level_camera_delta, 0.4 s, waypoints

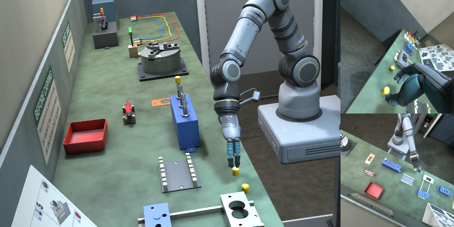R 94 634 1045, 1 100 0, -12 0 -99, 38, tips 13 14 104, 18 65 105, 4 64 105. Base. Camera 685, -5 42 90, 99 11 0

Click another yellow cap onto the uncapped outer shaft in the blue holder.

R500510501500500500489t500505500i500495500m500495500 B500500500
